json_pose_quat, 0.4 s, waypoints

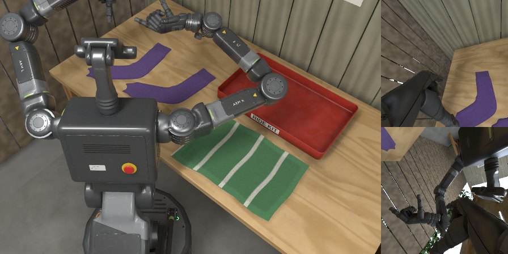R 445 -102 1190, 56 74 37, -70 66 -27, 72, tips 15 -12 123, 16 105 124, 6 44 74, -10 40 66, -22 39 60. L 548 56 1113, 0 0 -100, -100 0 0, 72, tips 15 12 123, 16 -105 124, 6 -44 74, -10 -40 66, -21 -39 60. Base. Camera -640 -263 1968, 60 1 -80, 2 -100 0
{"right": {"position": [0.445, -0.102, 1.190], "rotation": [0.787, -0.320, 0.460, 0.258], "gripper": 0.072, "thumb": [0.015, -0.012, 0.123], "index": [0.016, 0.105, 0.124], "middle": [0.006, 0.044, 0.074], "ring": [-0.010, 0.040, 0.066], "little": [-0.022, 0.039, 0.060]}, "left": {"position": [0.548, 0.056, 1.113], "rotation": [0.001, 0.708, -0.707, -0.002], "gripper": 0.072, "thumb": [0.015, 0.012, 0.123], "index": [0.016, -0.105, 0.124], "middle": [0.006, -0.044, 0.074], "ring": [-0.010, -0.040, 0.066], "little": [-0.021, -0.039, 0.060]}, "base": [0.000, 0.000, 0.000]}

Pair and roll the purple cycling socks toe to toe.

{"right": {"position": [0.522, -0.137, 1.156], "rotation": [0.480, 0.053, 0.738, 0.471], "index": [0.016, 0.106, 0.124], "little": [-0.021, 0.039, 0.059]}, "left": {"index": [0.016, -0.106, 0.124], "middle": [0.006, -0.043, 0.075], "ring": [-0.010, -0.041, 0.066], "little": [-0.022, -0.039, 0.060]}}
